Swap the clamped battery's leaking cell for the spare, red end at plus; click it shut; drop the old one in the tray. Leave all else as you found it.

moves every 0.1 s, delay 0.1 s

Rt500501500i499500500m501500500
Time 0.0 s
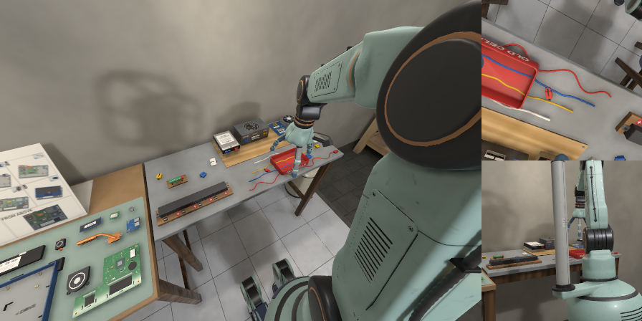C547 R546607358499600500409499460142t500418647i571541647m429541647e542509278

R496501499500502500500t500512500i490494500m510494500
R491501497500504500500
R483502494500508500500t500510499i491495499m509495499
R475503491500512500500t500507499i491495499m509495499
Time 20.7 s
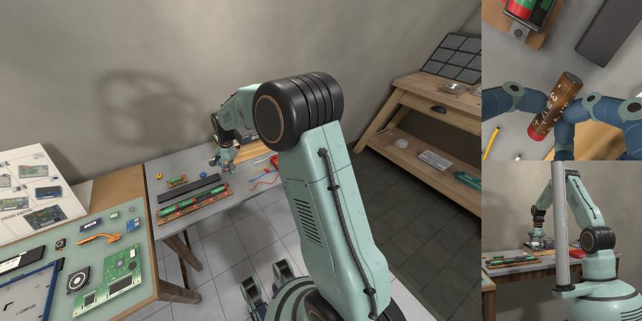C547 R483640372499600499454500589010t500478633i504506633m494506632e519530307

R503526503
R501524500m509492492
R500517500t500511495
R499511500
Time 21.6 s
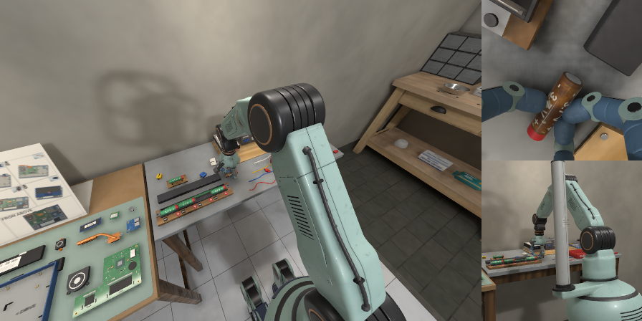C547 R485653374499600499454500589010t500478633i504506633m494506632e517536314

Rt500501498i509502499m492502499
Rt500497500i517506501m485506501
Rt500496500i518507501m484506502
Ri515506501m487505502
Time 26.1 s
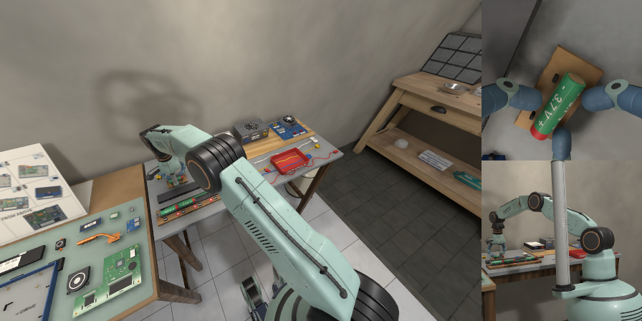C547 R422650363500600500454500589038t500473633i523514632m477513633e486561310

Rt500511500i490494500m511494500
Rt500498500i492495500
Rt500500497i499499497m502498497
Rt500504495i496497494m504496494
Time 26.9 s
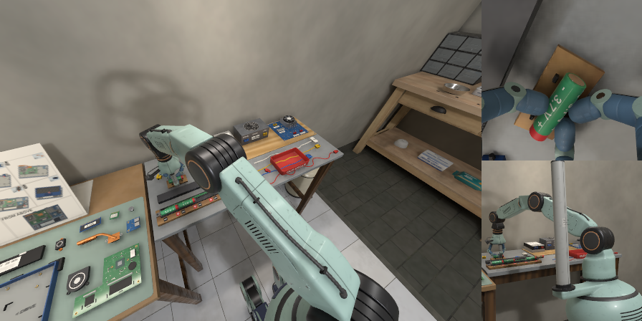C547 R422650363500600500454500589016t500479631i510509629m490509629e486561310

hold
R500498500
R500492500
R501484500
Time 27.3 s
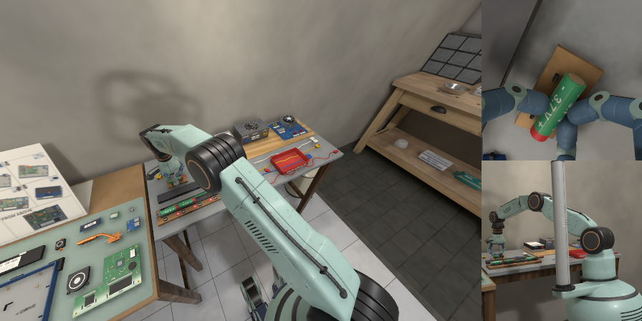C547 R422650363500600500454500589014t500480632i508509629m493509629e486561310

R503477498
R508474495
R519481487
R531491480
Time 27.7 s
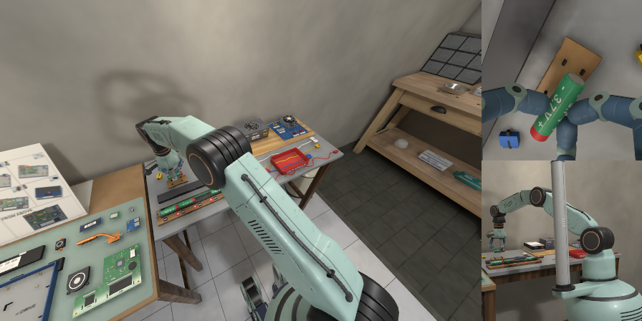C547 R425640361500600500454500589014t500480632i508509629m493509629e488555308

R537496476499499500500
R539498475
R539499475
R539500475
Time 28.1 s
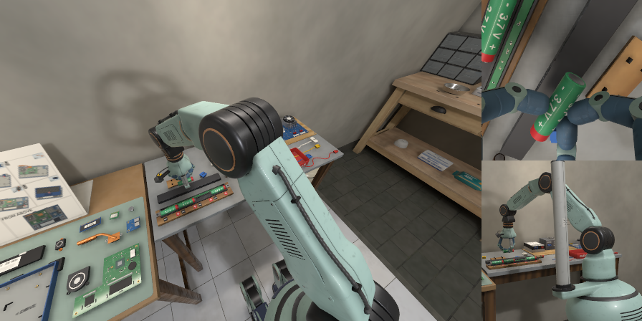C547 R441639351499600500454500589014t500480632i508509629m493509629e499538302

R538500475
R533502478
R521508486
R509512495
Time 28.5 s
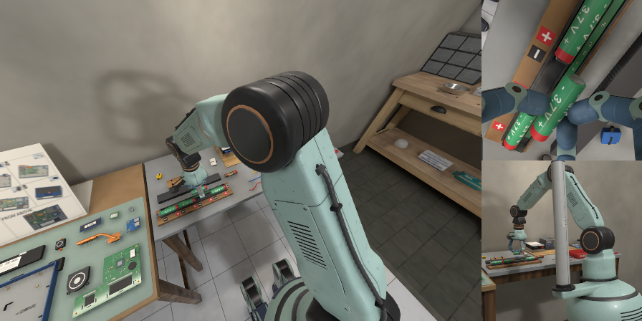C547 R456640341499600500454500589014t500480632i508509629m493509629e509526296

R502509499
R500503500
hold
hold
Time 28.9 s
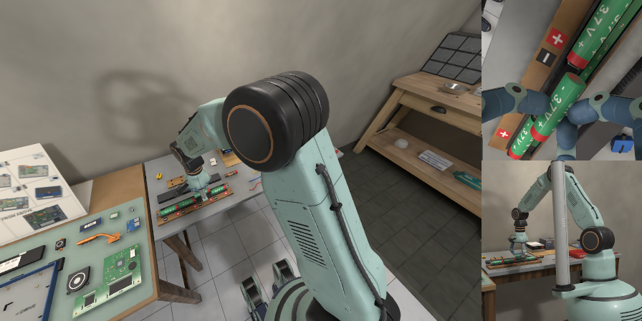C547 R457643340500600500454500589014t500480632i508509629m493509629e509526296

R500504500500501500500
R501507499500502500500
R501509499500502500500
R501509499
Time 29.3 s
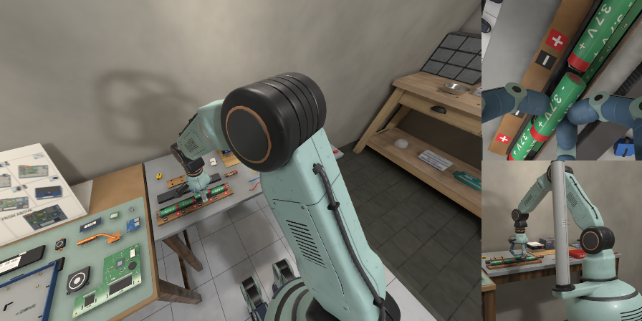C547 R458645340500600500455500589014t500480632i508509629m493509629e509527296

R500509500
R500509500
R500506500
hold
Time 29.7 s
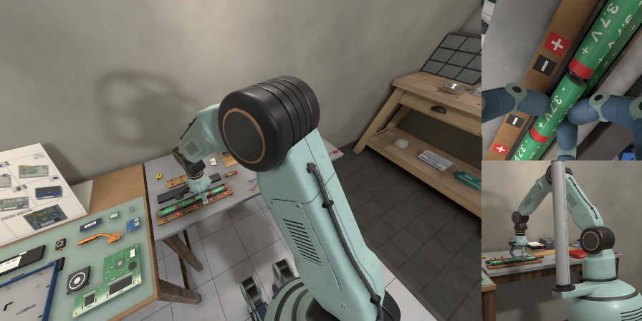C547 R458648340500600500456500590014t500480631i508509629m493510629e507528297

R500503500
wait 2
R500504500
R500505500t500508497i497495497m503495497
R500505500t500505498i501497499m499497499
Rt500499500i508501502m492502502
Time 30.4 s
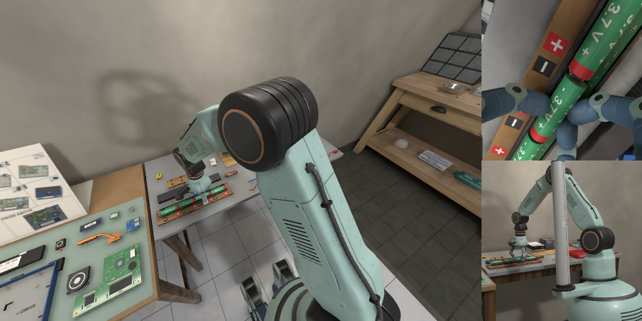C547 R458648340500600500456500590014t500480631i508509629m493510629e507528298

Rt500495502i513504504m486503504
Rt500494502i513504504m486505504
Rt500494503i511503503m488503503
Rt500495503i510502503m490502503
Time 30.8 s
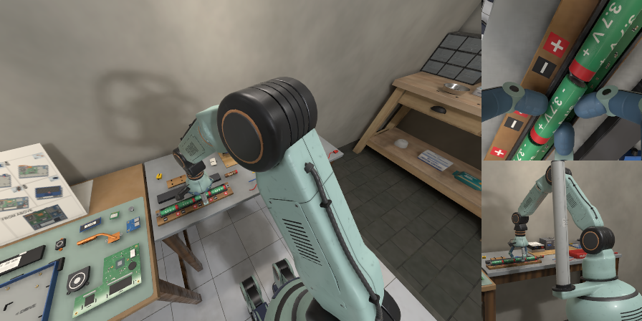C547 R458649340500600500456500590027t500478631i517512631m483512631e507528298

Rt500495503
R500503500i507502503m494501503
R500498499
R500492499t500505500i499500502m501500502
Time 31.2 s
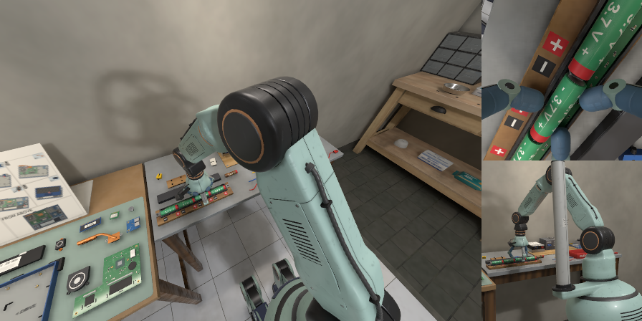C547 R457648340500600500456500590037t500473633i523512632m477512632e507528298

R500490499i495499500m505499500
R500492499t500506499i494498499m506498499
R500496499t500500499i498500499m502499499
Rt500502498i495498497m505498497
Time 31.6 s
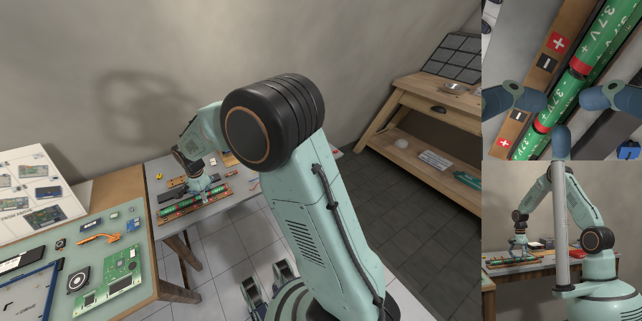C547 R458645340500600500456500590031t500478633i521512633m479512633e509527296

Rt500499499i497499498m503499498
Rt500502498i495497497m506497497
Rt500503501i497498501m503498501
hold
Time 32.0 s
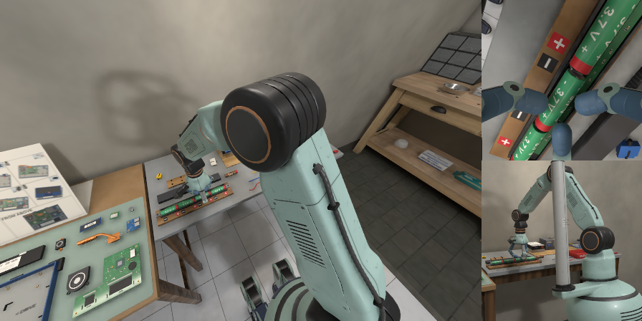C547 R458645340500600500456500590025t500478631i517510631m483510631e509527296

Rt500503501i498499502m502499502
Rt500499500i500499500m501500500
Rt500503498i495497497m505497497
Rt500501499i498499499m502499499
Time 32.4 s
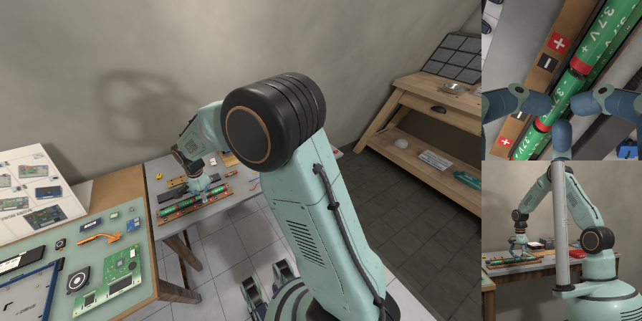C547 R458645340500600500456500590019t500481632i515508632m486509632e509527296

Rt500504498i495497497m505497497
Rt500501502i501501502m498501502
R500505500t500501500i498499500m502499500
R500510500t500499501i503502502m497501502
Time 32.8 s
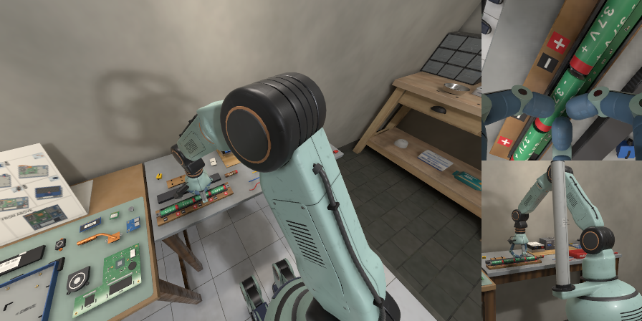C547 R458645340500600500456500590013t500484632i512507631m488507631e509527296

R500513500t500500501i503501502
R500516500t500500502i504501503m496501503
R500516500t500501501i500500502m500499502
R500514500t500502501i499499502m501498502
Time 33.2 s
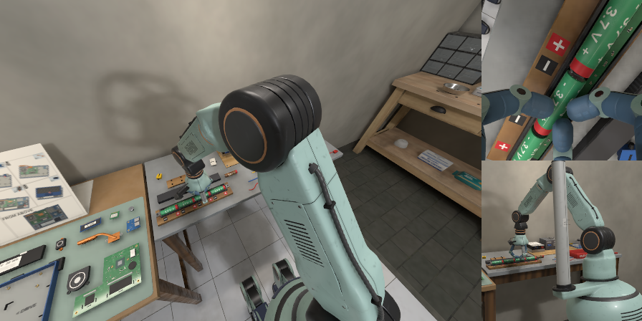C547 R457646340499600500456500590013t500484630i511507628m489507628e507528297

R500508500t500499502i502500503m498500503
R500501500t500495503i507503504m493503504
R500490500t500492503i511505504m489505504
R500480500i511505504m489505504
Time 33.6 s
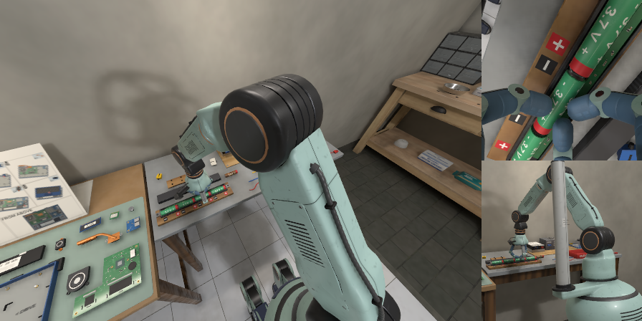C547 R458646339500600499456501590019t500481632i514509631m487509630e508527297

R500478500i506503501
R500483500t500498500
R500491500
R500497500
